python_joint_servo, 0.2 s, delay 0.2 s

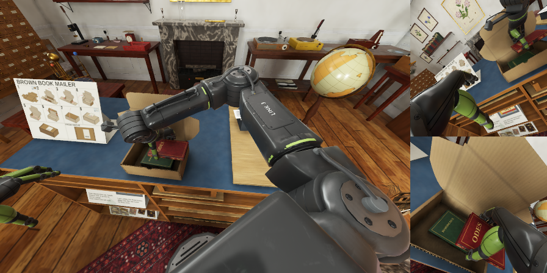R joints 96 20 -101 105 65 -100 125, 471 -67 963, -3 3 -100, 77 -64 -4, 84, tips 15 -3 125, 21 97 127, 4 96 125, -12 97 122, -27 95 107. L joints 9 54 10 136 67 -72 7, 411 250 1032, 30 -16 -94, -81 49 -34, 96, tips 15 12 123, 21 -106 124, 4 -106 126, -13 -107 121, -28 -104 102. Torso joints 418. Base. Head -31 47. Camera 86 -36 1393, 58 -36 -73, -52 -85 0
right.servo_j([1.681, 0.345, -1.762, 1.841, 1.139, -1.740, 2.175])
right.gripper.move(0.084)
right.move_thumb(0.015, -0.003, 0.125)
right.move_index(0.021, 0.097, 0.127)
right.move_middle(0.004, 0.096, 0.125)
right.move_ring(-0.012, 0.097, 0.122)
right.move_little(-0.027, 0.095, 0.107)
left.servo_j([0.162, 0.943, 0.169, 2.371, 1.161, -1.264, 0.130])
left.gripper.move(0.096)
left.move_thumb(0.015, 0.012, 0.123)
left.move_index(0.021, -0.106, 0.124)
left.move_middle(0.004, -0.106, 0.126)
left.move_ring(-0.013, -0.107, 0.121)
left.move_little(-0.028, -0.104, 0.102)
torso.move(0.418)
base.move(0.000, 0.000, 0.000)
head.move(-0.549, 0.819)

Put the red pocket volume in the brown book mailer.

right.servo_j([1.656, 0.165, -1.772, 1.567, 1.081, -1.708, 2.090])
right.gripper.move(0.069)
right.move_thumb(0.014, 0.042, 0.121)
right.move_index(0.021, 0.077, 0.129)
right.move_middle(0.004, 0.079, 0.124)
right.move_ring(-0.012, 0.089, 0.122)
right.move_little(-0.028, 0.096, 0.107)
left.servo_j([0.163, 0.942, 0.167, 2.375, 1.158, -1.265, 0.134])
left.move_thumb(0.015, 0.011, 0.123)
left.move_index(0.021, -0.106, 0.125)
